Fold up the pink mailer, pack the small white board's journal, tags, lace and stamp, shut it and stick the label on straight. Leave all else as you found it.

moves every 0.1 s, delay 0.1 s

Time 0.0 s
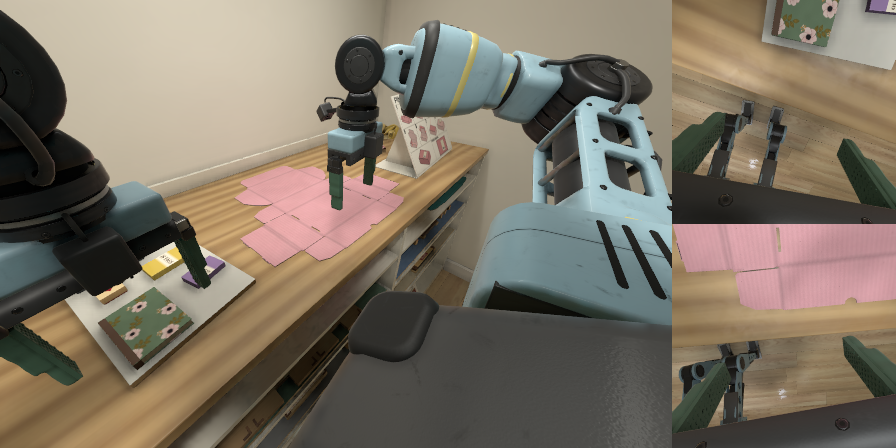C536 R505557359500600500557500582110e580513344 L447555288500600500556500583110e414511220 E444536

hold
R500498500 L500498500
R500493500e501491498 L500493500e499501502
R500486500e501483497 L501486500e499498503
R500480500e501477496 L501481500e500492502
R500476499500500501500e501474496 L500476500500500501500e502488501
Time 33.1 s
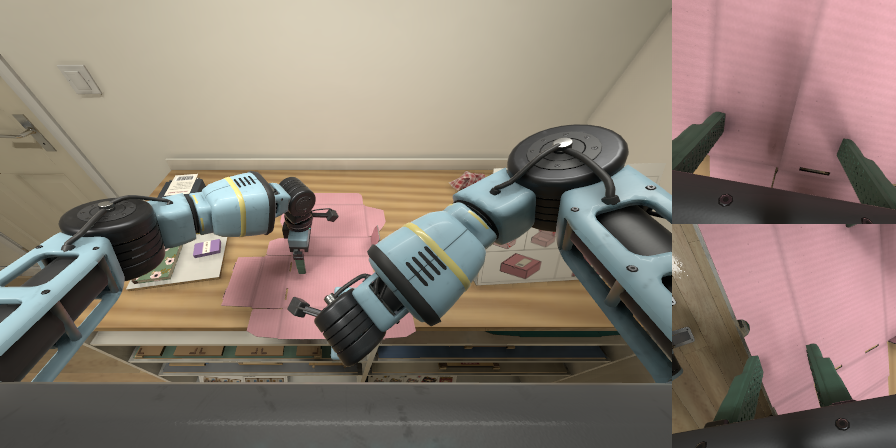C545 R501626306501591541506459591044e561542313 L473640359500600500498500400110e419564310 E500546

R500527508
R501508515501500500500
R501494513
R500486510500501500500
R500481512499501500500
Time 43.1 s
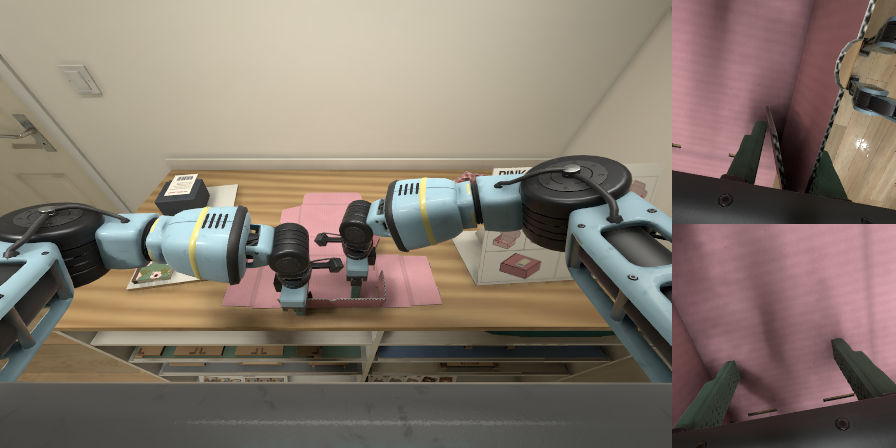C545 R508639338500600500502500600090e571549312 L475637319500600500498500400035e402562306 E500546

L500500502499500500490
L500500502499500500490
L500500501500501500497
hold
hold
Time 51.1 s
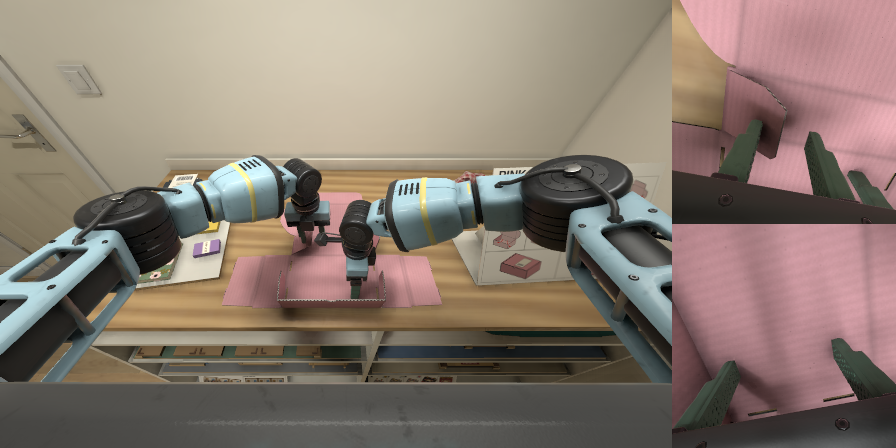C545 R508639338500600500502500600090e571549312 L478630366505600501600495499040e424561311 E500546

L462500511499500503500
L465501510500500503500
L479500506500500502500
L492501503
hold
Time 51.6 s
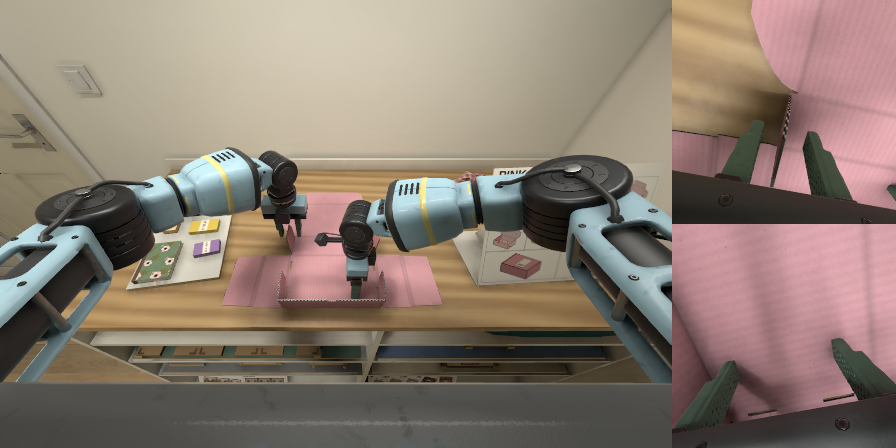C545 R508639338500600500502500600090e571549312 L463629370501600500600499499040e416558311 E500546

L501502501500500500496
hold
hold
L499502501499500501496
hold
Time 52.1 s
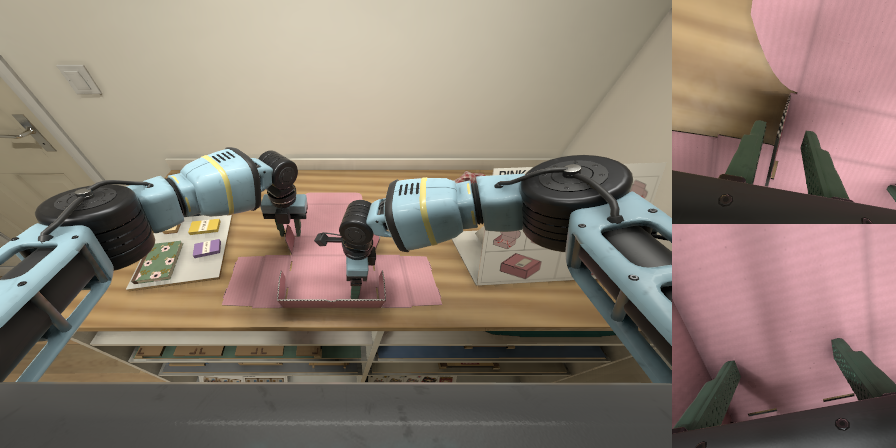C545 R508639338500600500502500600090e571549312 L463629370500600500600500499032e416558311 E500546

L500502501500500500496
hold
L500502501500500500496
hold
L500501501499500500496
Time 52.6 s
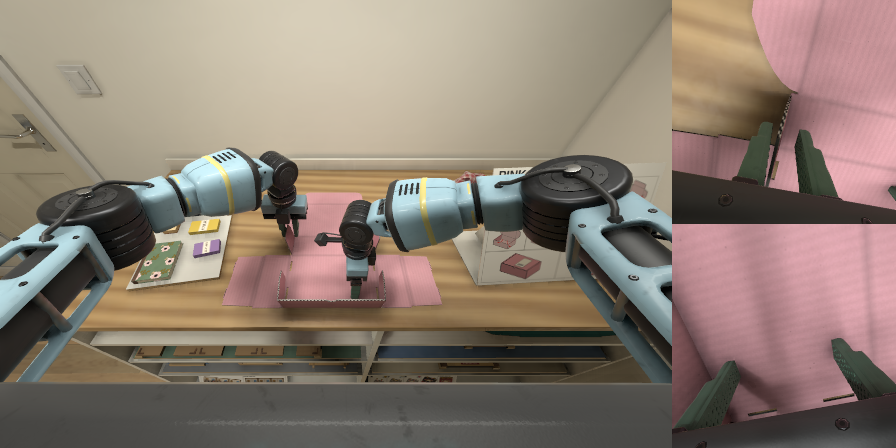C545 R508639338500600500502500600090e571549312 L463629370500600500600500499024e416558311 E500546

hold
L500501502500500500496
hold
L500502501500500500496
hold
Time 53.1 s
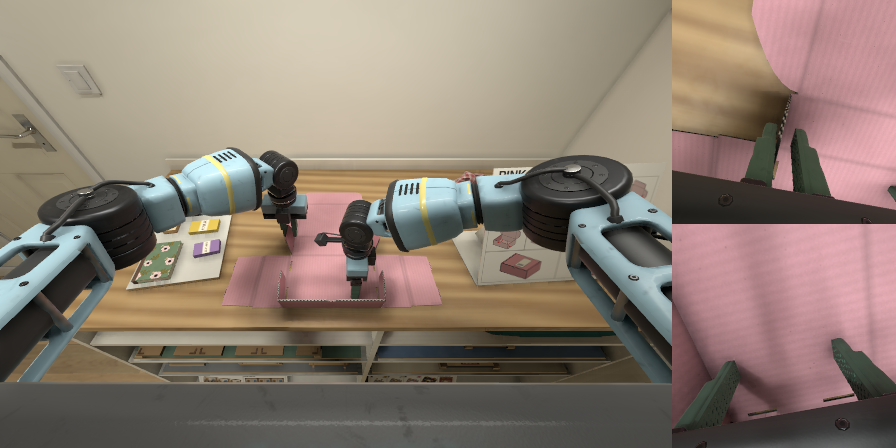C545 R508639338500600500502500600090e571549312 L463629370500600500600500499012e417558311 E500546

L499502501500500500497
hold
L500501501500500500497
hold
L498501502499500500500
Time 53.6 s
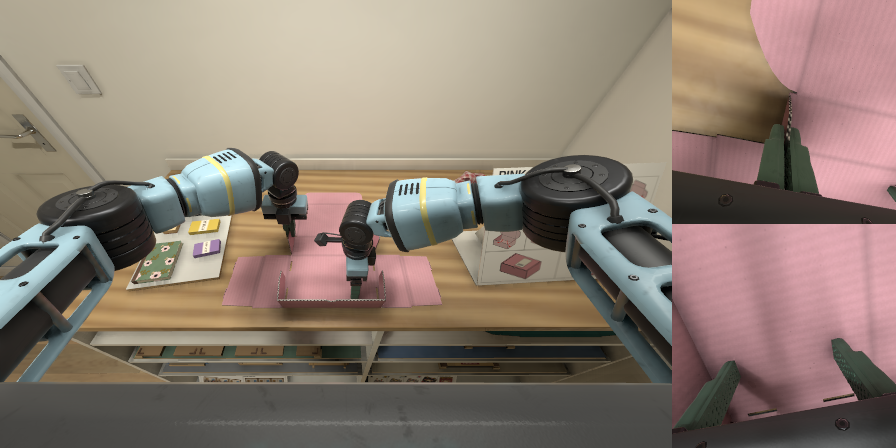C545 R508639338500600500502500600090e571549312 L463629370500600501600500499003e416558311 E500546

L498500501500500500500
L498496495503500500500
L498492487507500501500
L498491480509500501500
R501513499 L499492476509501500500
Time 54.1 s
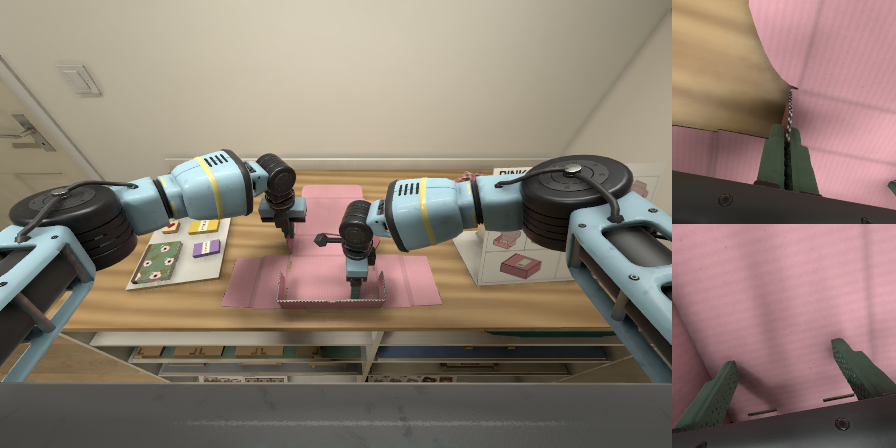C546 R508639338500600500501500600090e571549312 L463627366500600508600500500003e411557309 E500546

L500495474509501500500e474491491
L501500473509501500500
L501506473509501500500
L501512473509501500500
L501517475508501501500
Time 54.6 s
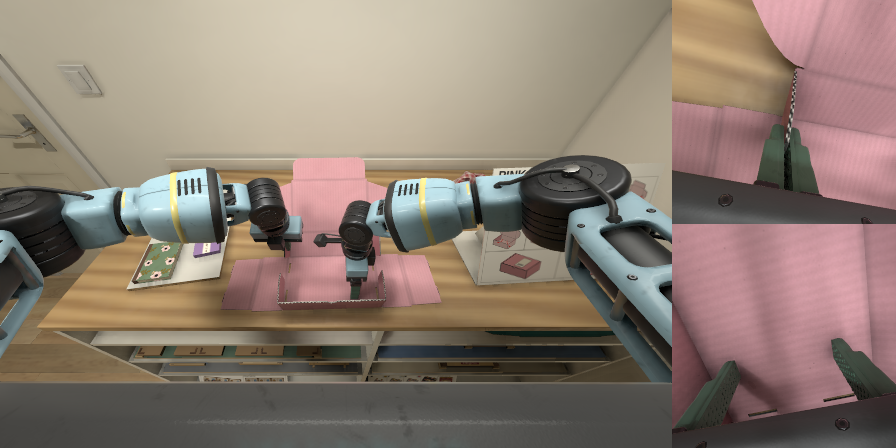C545 R508639338500600500500500600090e571549312 L462626354500596529600500500003e397555305 E500546

L501521478507501501500
L501523484
L500523490498501500500
L500523495494501500500e504507501
L500523499492501500500
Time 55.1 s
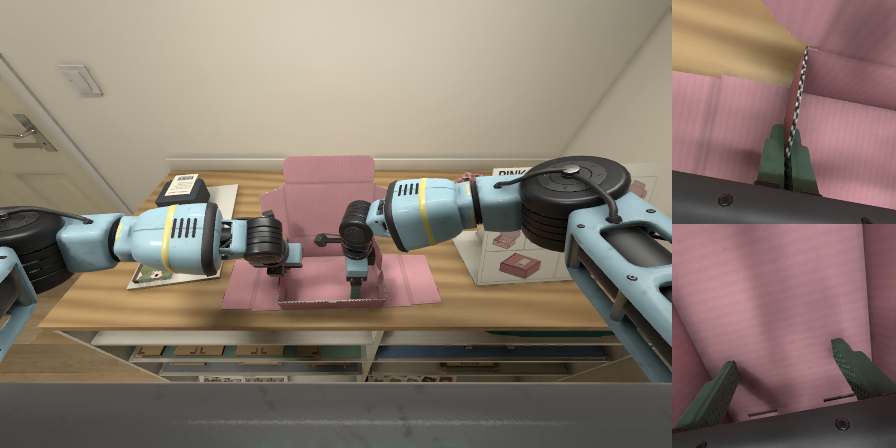C545 R508639338500600500500500600090e571550312 L463633345500593538600500500003e393560302 E500546

L501522502
L500521503
L500514503
R500501502500500500500 L500501502500500500500
hold
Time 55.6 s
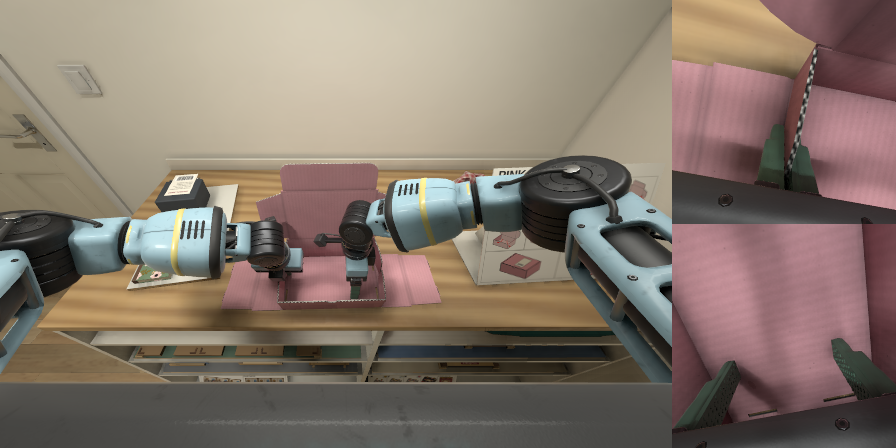C545 R508639338500600500500500600090e571549312 L463639344500595532600500499003e394562302 E500546

hold
hold
hold
R501508497499501500500 L501508499
R502513495499502500500 L501513499499500501500
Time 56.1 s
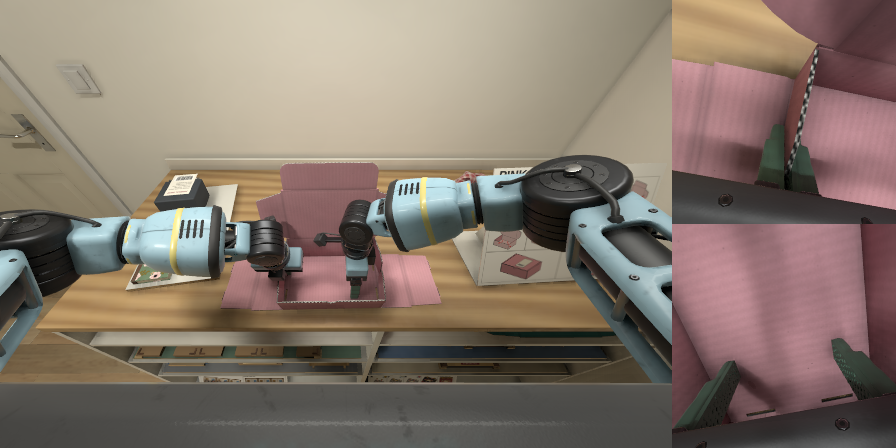C546 R508639338500600500500500600090e571549311 L463639344500595532600500499003e394562302 E500546

R502514495 L501513499
R501514495
hold
hold
R502490496499500499460
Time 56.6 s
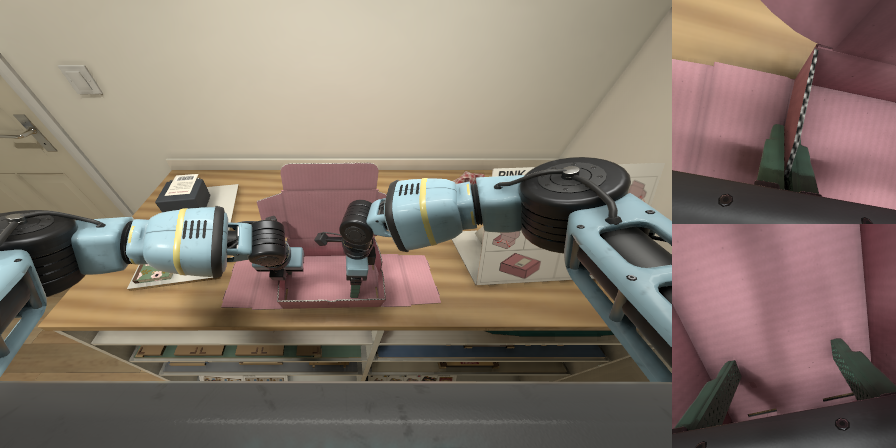C545 R508639339499600500502500600089e571550312 L463639345500595532600500500003e395562303 E500546

R504467497499499499460e509477500
R504449504501499501463e512466498
R505449504501500501460
R512465503500506500460
R520482502499513500462
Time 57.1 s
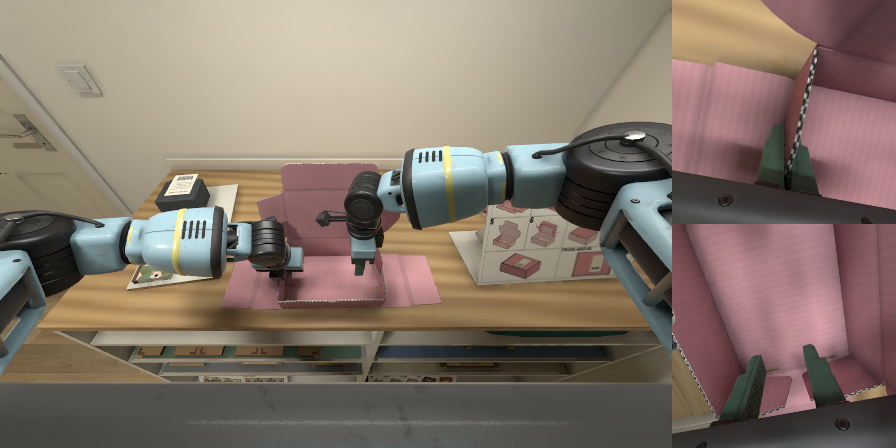C545 R510619338499600501502499600031e577539311 L463639345500595532600500500003e395562302 E500546

R526493502499517500500
R528497503500518500500
R528500502500519500500e521494492
R528500501499519500500
R528499501499519500500
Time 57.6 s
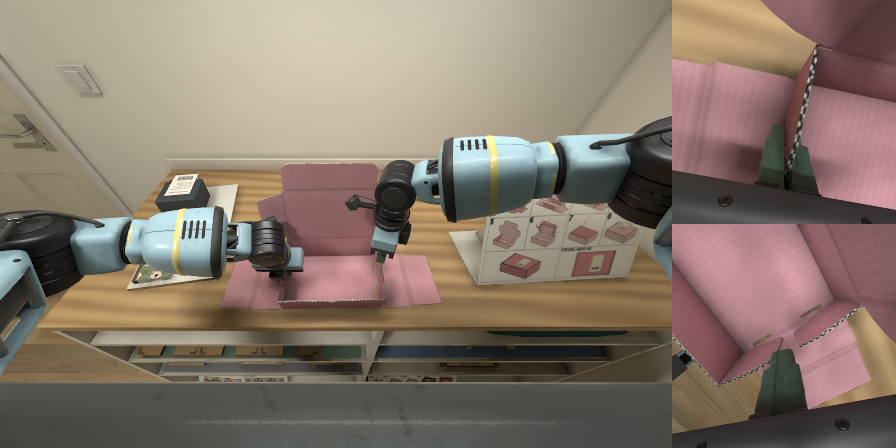C545 R523616338500600500531500595000e588534307 L463639345500595532600500500003e395562302 E500546

R529501502499519499500
R528502502500519499500
R526503501500519500500
R525506501500519500500e517499491
R525509501500518500500e515500491
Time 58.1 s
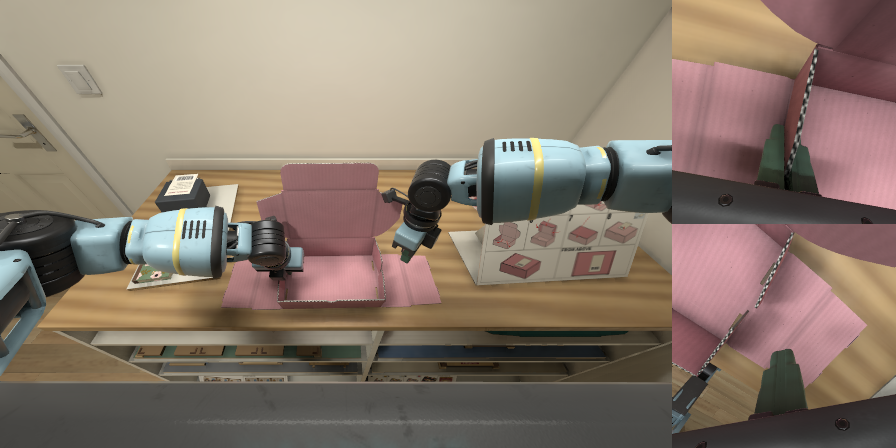C545 R539616338500600500565500576000e600534302 L463639345500595532600500500003e395562302 E500546

R523511501499518500500e515503491
R522512500499519500500e513505492
R521516499500519500500e512506493
R520516500500519500500
R520517500500519500500
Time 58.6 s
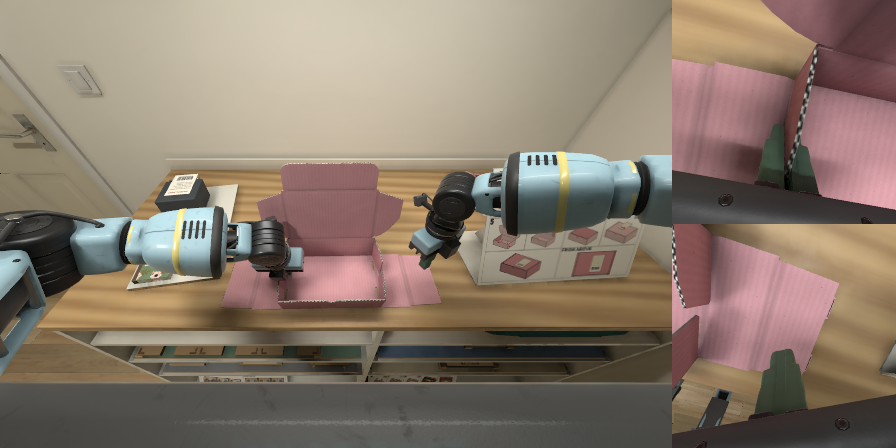C545 R551622337499600500588500548000e608535297 L463639345500595532600500500003e395562302 E500546

R520518500500519500500
R519519499500518500500
R519518500500519500500
R519518500500519500500
R518518500500517500500
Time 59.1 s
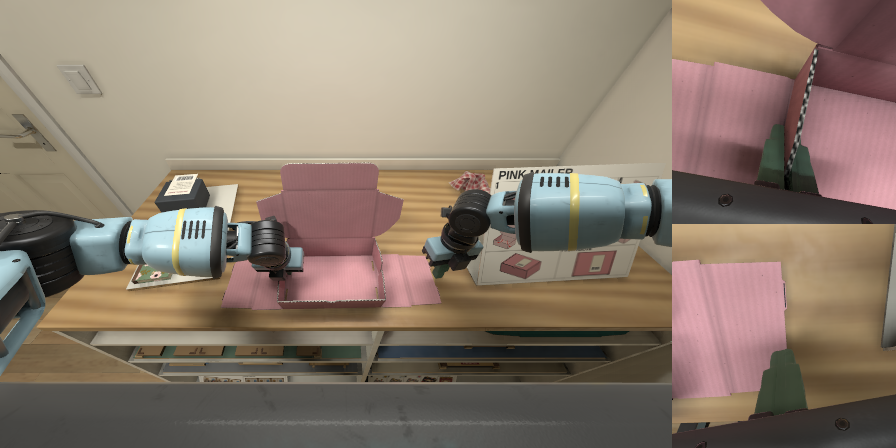C545 R562632336499600500599501514000e613540293 L463639344500595532600500500003e395562302 E500546

R511519500500510500500
R504518501e501514499
R500514501e499513500
R501509501
R500505501500500500500
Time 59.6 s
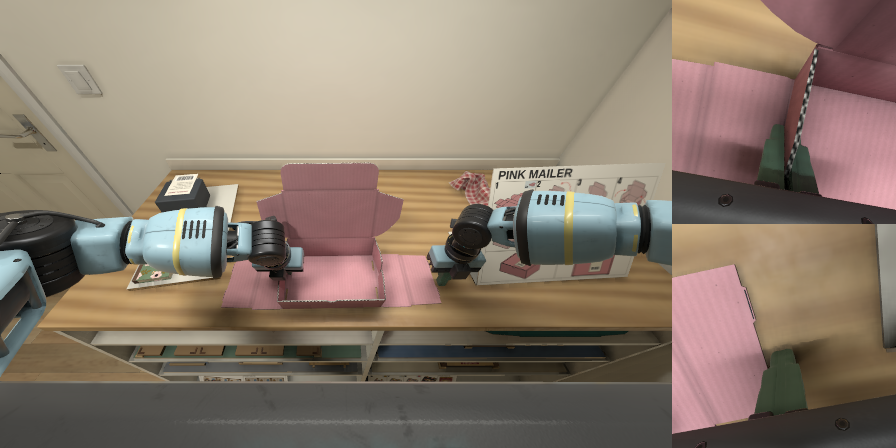C545 R566640337499600500600501501000e615546292 L463639345500595532600500500003e395562302 E500546

hold
hold
R499503502
R497501503
R494501504500500500500
R491500503
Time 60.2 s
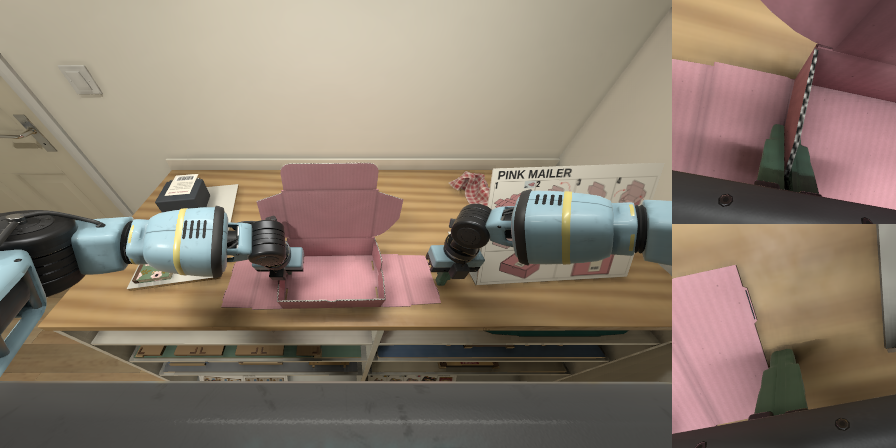C545 R565640337500600500600500501000e615547292 L463639345500595532600500500003e395562302 E500546

R494499501500500502500
R498496501500500505500
R496492501499500511500
R495487501499500516500
R491483501500500519500
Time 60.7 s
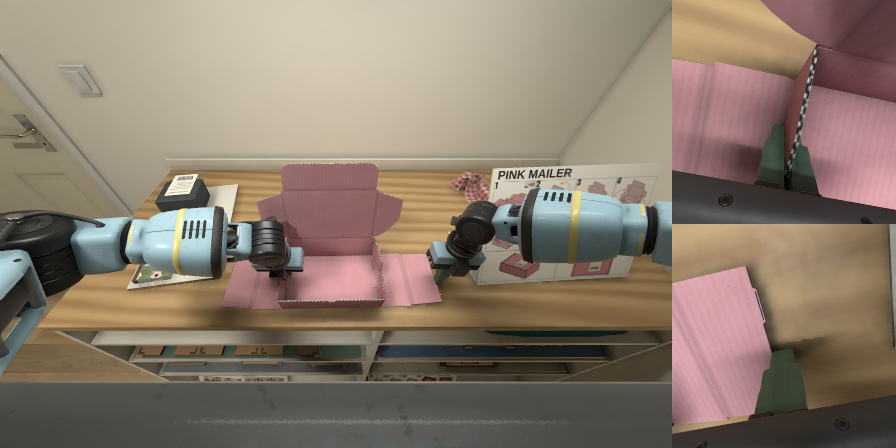C545 R563637337489599500599511500000e616547290 L463639345500595532600500500003e395562302 E500546

R488480501500500520500
R483480501500499520500
R479483501500499519500
R475487500500500517500
R472494499500500515500e501507499
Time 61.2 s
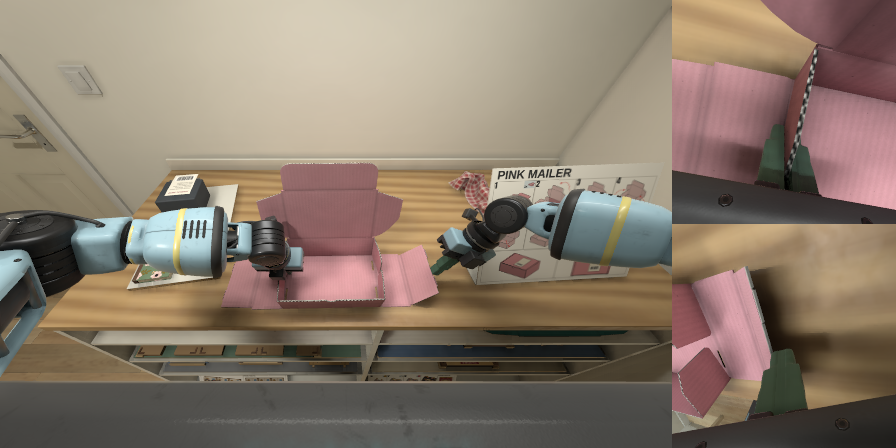C545 R557627337456590500590544501000e624549282 L462640345500595532600500500003e395562303 E500546

R474511496500500511500e497511503
R481524495500500507500e496515504
R486529494500500504500e494516505
R488530493e493515506
R489519497
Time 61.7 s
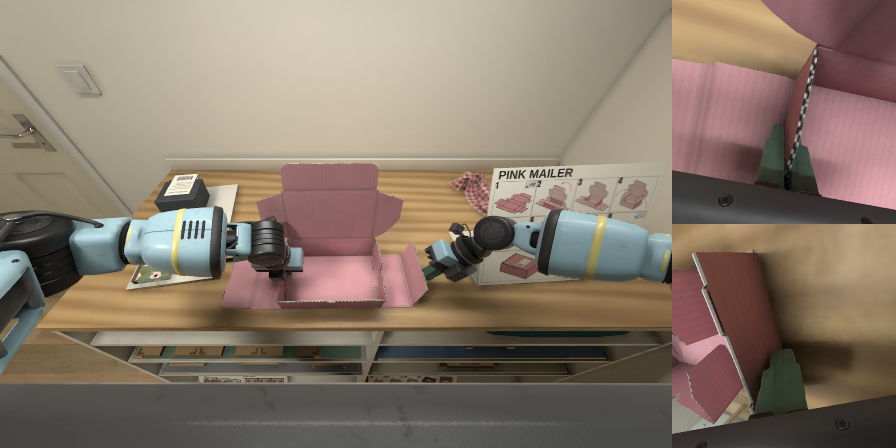C545 R547635334444583500583556501000e623555282 L462639344500595532600500499003e394562302 E500546

R489509499
R488499499
R487492499
R486485501
R487482502
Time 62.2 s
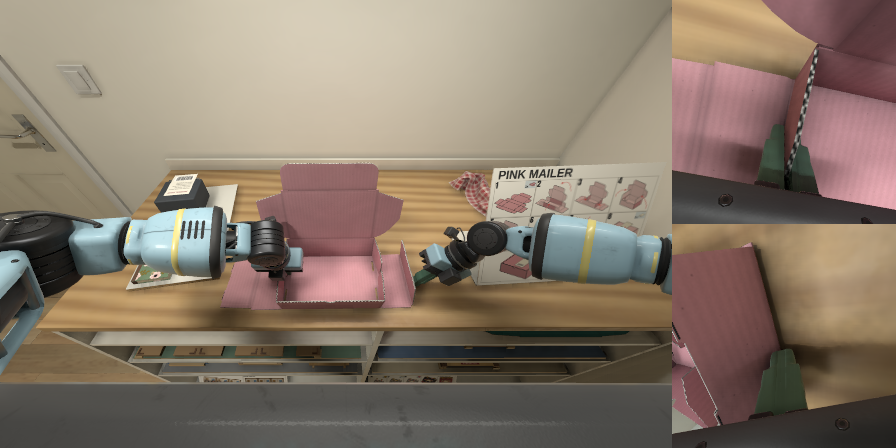C545 R544635333444583500583556500000e622556283 L462639344500595532600500499003e394562302 E500546

R489483503
R489485505500500502522
R489489507500500505500
R489492509500500508540
R487496510500500510529
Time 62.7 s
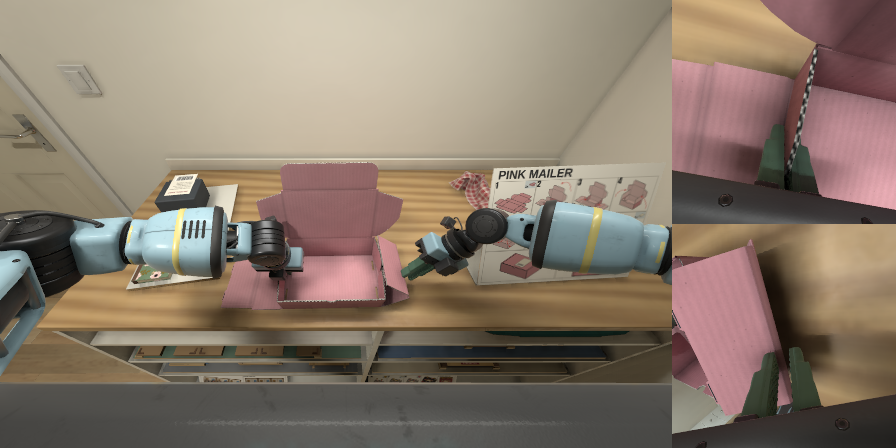C545 R539627335441580499580559501020e622554284 L463639345500595532600500500003e395562302 E500546

R484498510500500511527
R480497509500501510500e493509505
R478496509500501507500
R476493509500500504500
R476491507
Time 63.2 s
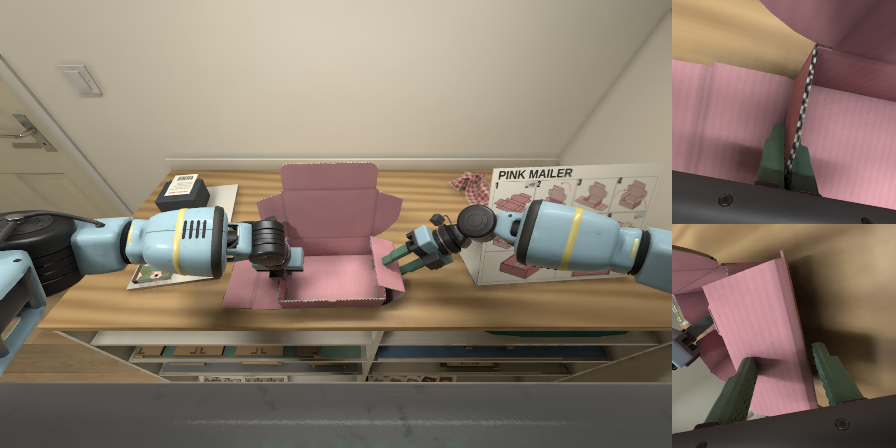C545 R529624339428570499570572500055e619559286 L463639345500595532600500500003e395562302 E500546

R477492505
R481496503500500499497
R488500501500500492500
R494503501501500486495e485474517
R498504502501500483500e482470518
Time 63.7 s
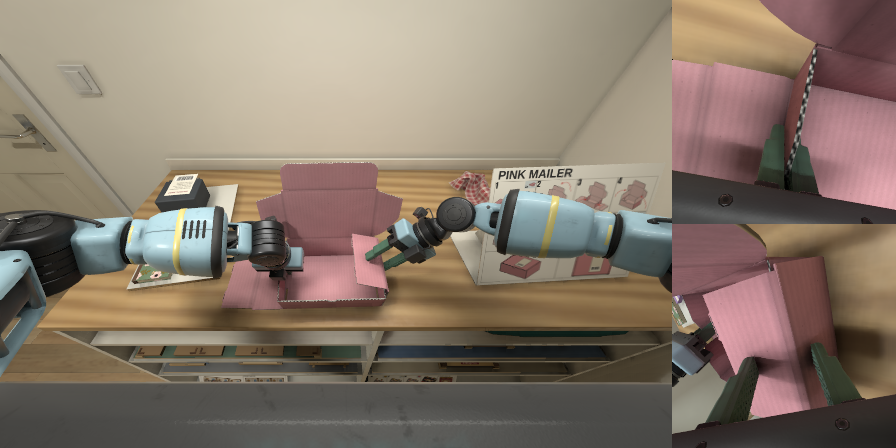C545 R520621340434575499575566501049e613556293 L463639345500595532600500500003e395562302 E500546

R500504502500500481497e479472517
R500504503502501481500
R501504503505501481500
R501505503505501485500
R500505503504501488500
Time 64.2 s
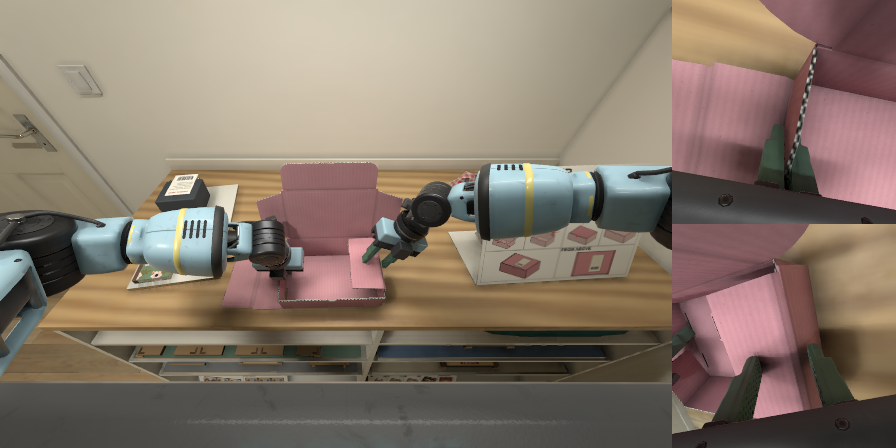C545 R520622340461592504592539503045e602541301 L463639345500595532600500500003e395562303 E500546

R500506504504501490500
R500507504504500490500
R500508505504501491500
R500508505505502491500
R501509505506502491500
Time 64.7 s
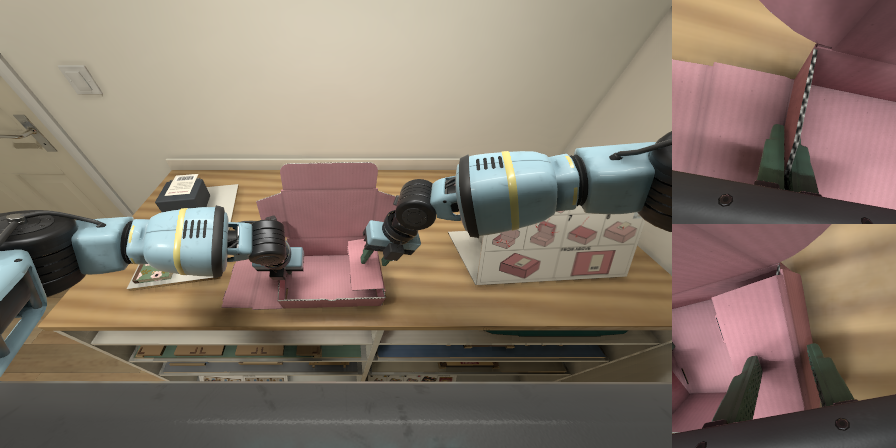C545 R520622341477597512597523504045e594534305 L463639345500595532600500500003e395562303 E500546

R502510505507501491500
R506517508510502489500e487504506
R512524510513503488500e489513507
R512530510515504489500e491523507
R511535511517504491500e492532507
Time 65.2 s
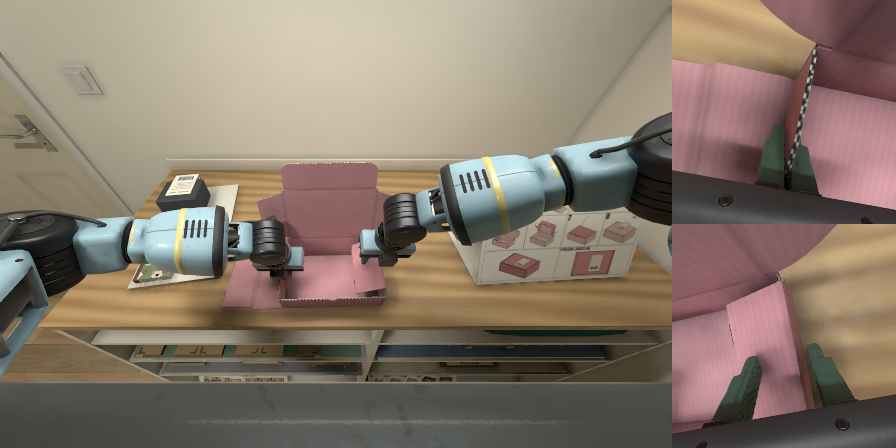C545 R521624343491595531600508504047e589532308 L463639346500595532600500500003e395562303 E500546

R511538511516504493500e492534506
R501502504498500500500e500498500 L501502504499500500500
hold
hold
hold
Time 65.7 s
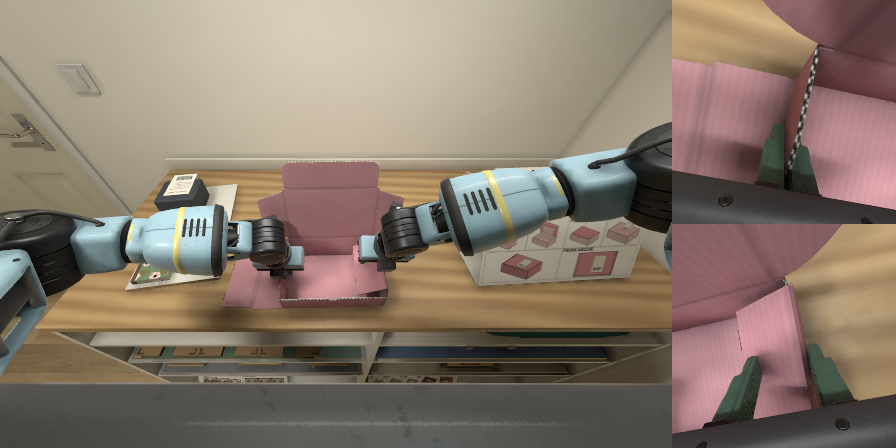C546 R520624343490591539600509504046e590535305 L463639344500595531600500500003e395562301 E500546

hold
hold
hold
hold
hold
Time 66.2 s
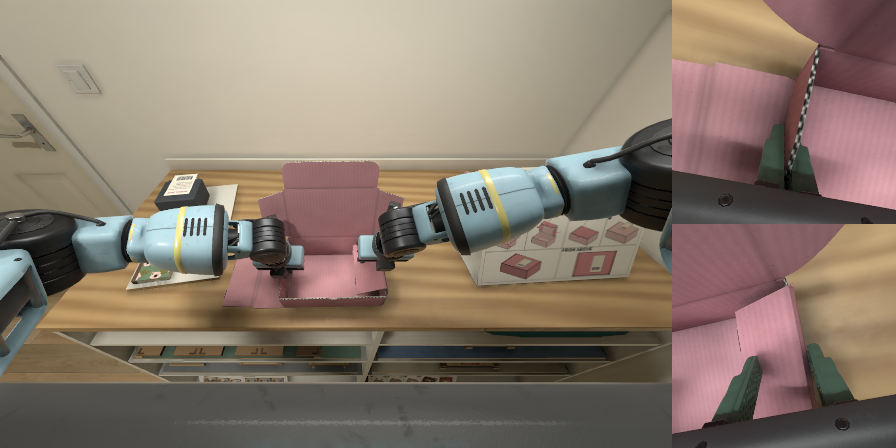C546 R520624343492591540600507504046e589535306 L463639345500595531600500500003e395562302 E500546

R501503500500501496500 L499505500
R500504501500502492500 L499508500
R499508501501502493500
R499512502502501496500
R501515502
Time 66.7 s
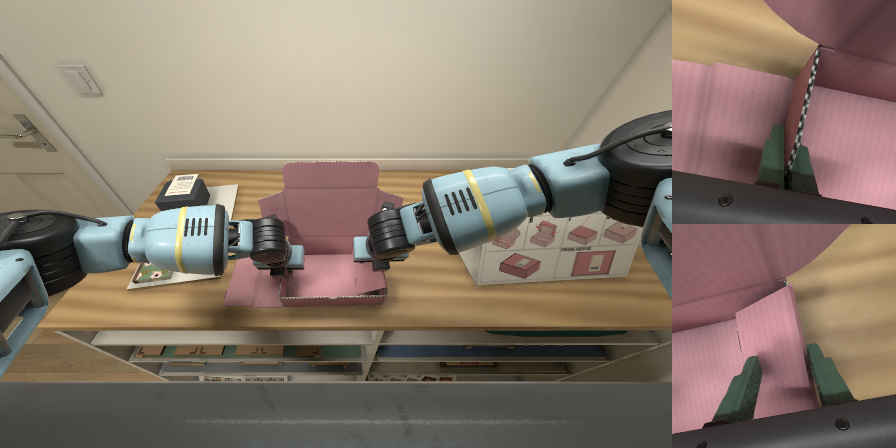C545 R520625344500591542600499501046e584535309 L463640346501595532600499500003e395562303 E500546

R501515502501500499500
R502515501
R502513501499501499500
hold
hold
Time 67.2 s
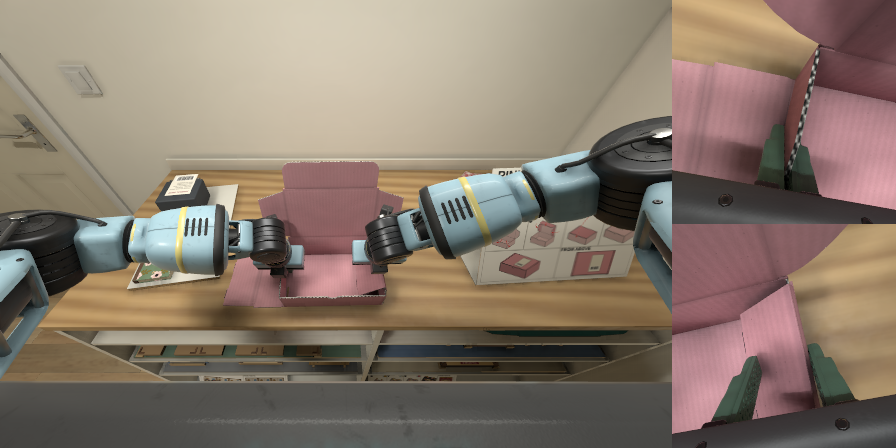C545 R519626345500590544600500501046e583537309 L463640346501595532600500500003e395562303 E500546

hold
R502510501499500498497
R502510501499500498496
R502509501499500499509
hold
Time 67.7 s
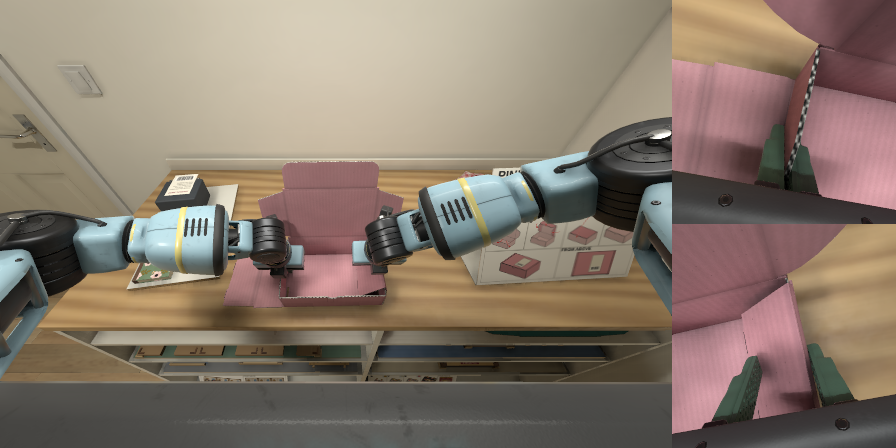C545 R519627345500590544600499501046e583537309 L463639346501595532600500500003e395562303 E500546

hold
L499503498502499501519
L499498495504498501500
L499493490508498501500
L500490489511499500500
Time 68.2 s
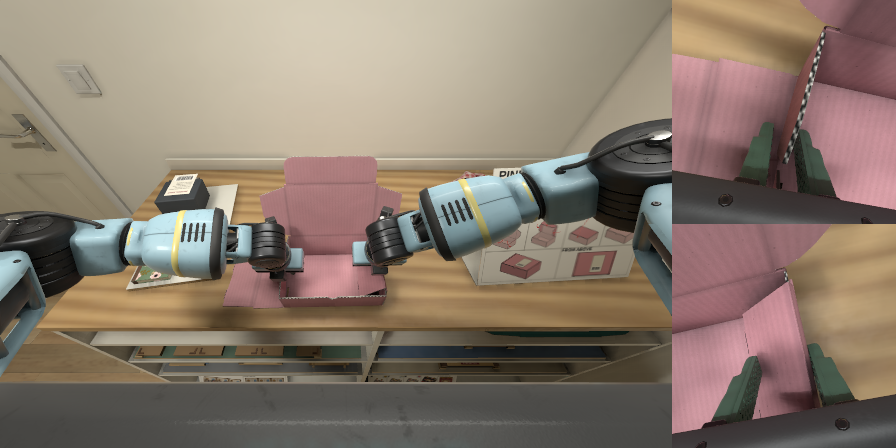C546 R519627344500590544600500501046e584537309 L463638344499593536600501501022e395562302 E500546

L500494492508500500500
R502505500 L500499497503500500496
R502498499498500499500 L501501500
R502490498498500500500
R501491499498500501500e503491498 L501501500500500500496
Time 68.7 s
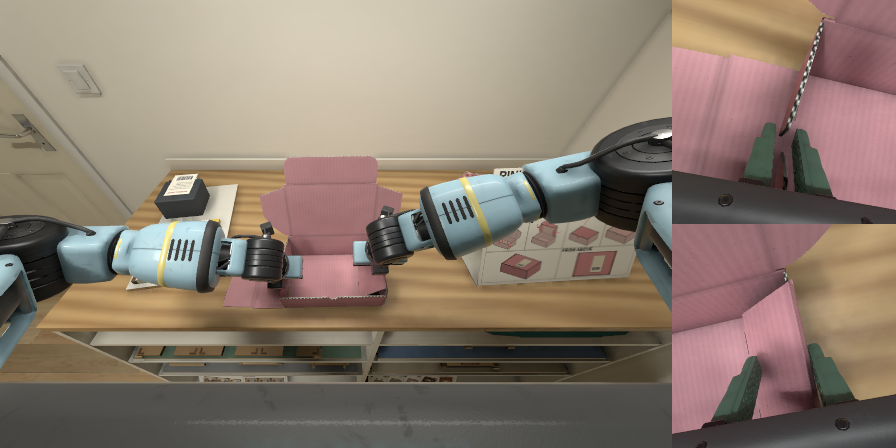C546 R520626344500590543600499502046e584537308 L463636341499590545600500502018e392563300 E500546

R500497499499500500490 L500501500
L500505501499500500496
R500502500500499500503 L499508503
R500502500 L500508503500500500497
hold
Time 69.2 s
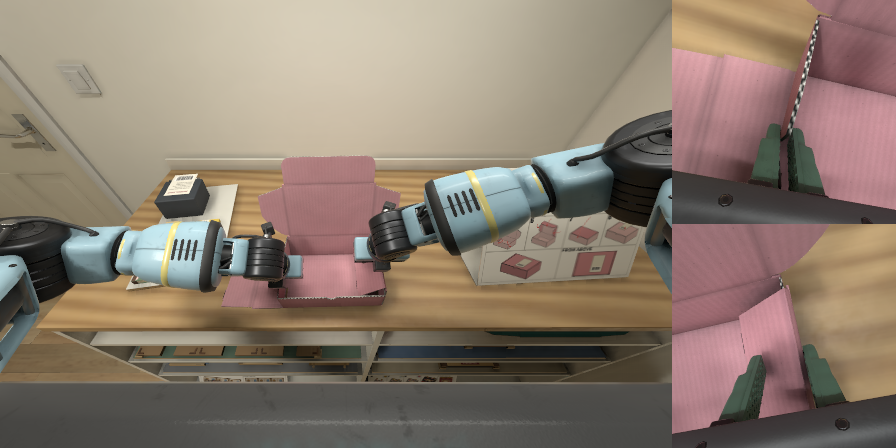C546 R520624344499591542600500502044e585534308 L463638342499590544600500502004e393563300 E500546

L500502500500500500497
R500500500500500500500 L500500500
hold
L500502501500500500506
R500501500500500501500 L501504502499500500500
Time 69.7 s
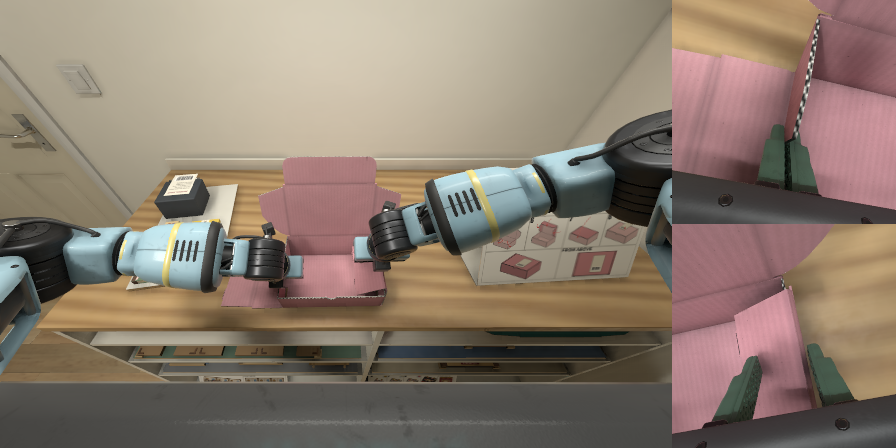C546 R520624344499590543600500502046e585534308 L463638342499589545600500502003e393564300 E500546

L501507502499500500500
R500502500 L500511502
L500512502
R500502501499500500500
hold
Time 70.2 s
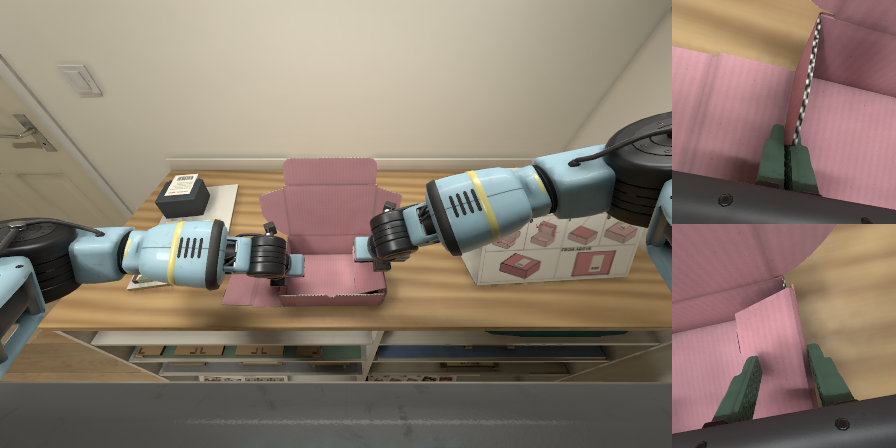C545 R520624344498590543600501502046e585535308 L463639344499590543600500502003e394564301 E500546

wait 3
R499500502
hold
hold
R500505502
R500510503501501499500
R500513502
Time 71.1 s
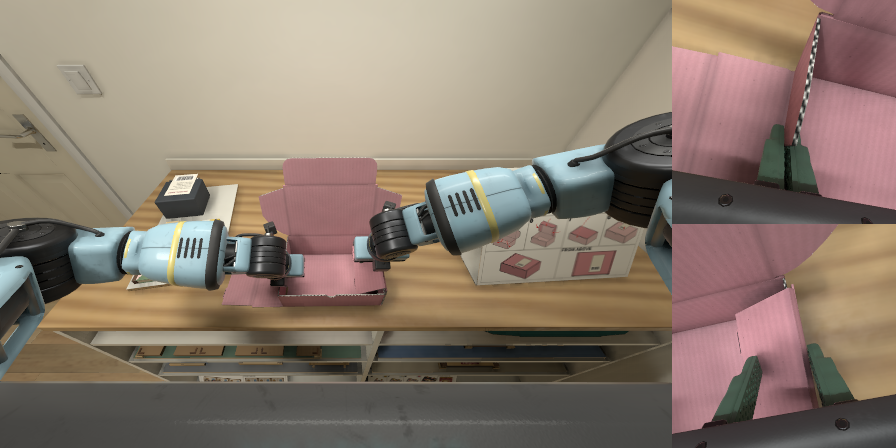C545 R519624344498591542600501502046e585535308 L463639343499590543600500502003e394564301 E500546

R500512502501500499500
R500508501
hold
R501502501500500500497
R501502501500500500496
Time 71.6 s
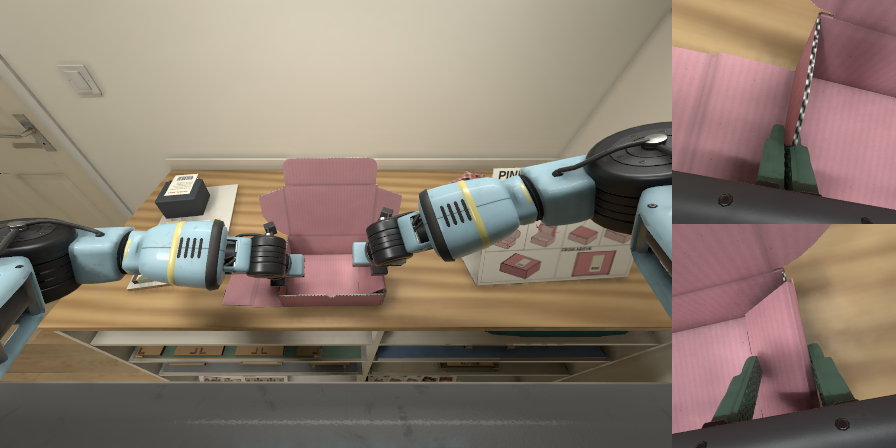C545 R519629345499590544600500501046e584538309 L463639343499590543600500502003e394564301 E500546

hold
R500502501500500499500
hold
hold
hold
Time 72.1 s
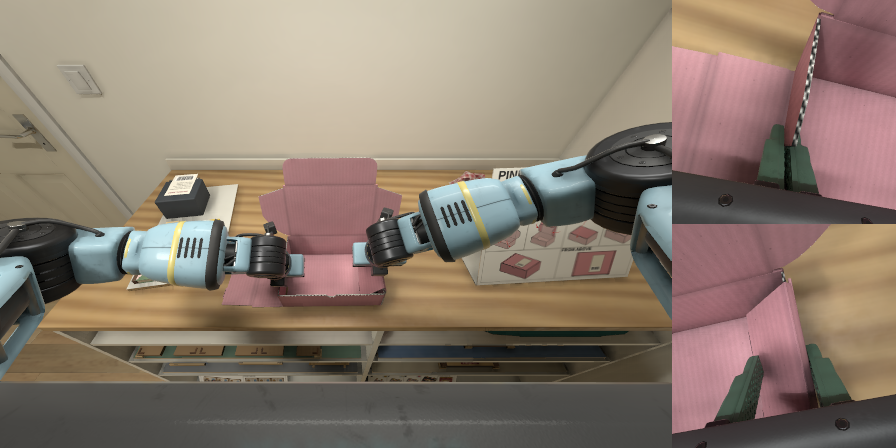C545 R519629345499590544600500501043e584538309 L463639343499590543600500502003e394564301 E500546

R501505502502500500500
R501508503504500500500
R503509504504500500500
R505510504504500499500
hold
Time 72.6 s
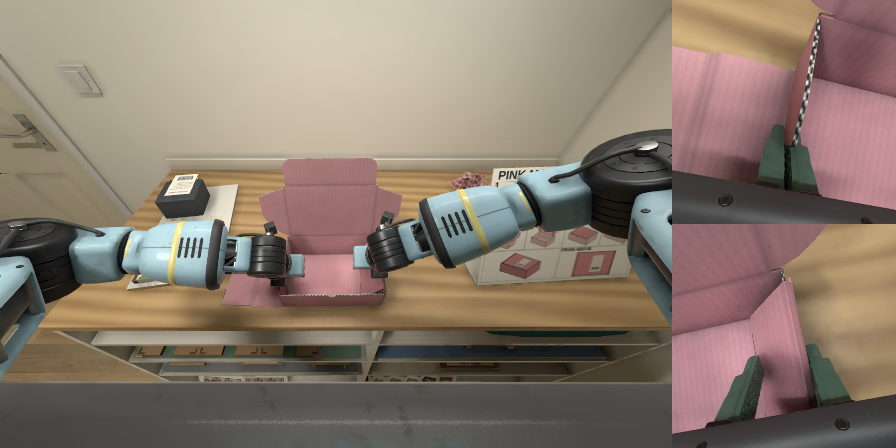C545 R520630346498587549600501502043e584540309 L463639344500590543600500502003e394564301 E500546

hold
hold
R504505502 L499502500501500500515
L499497499502500500500
L500492498504500500500
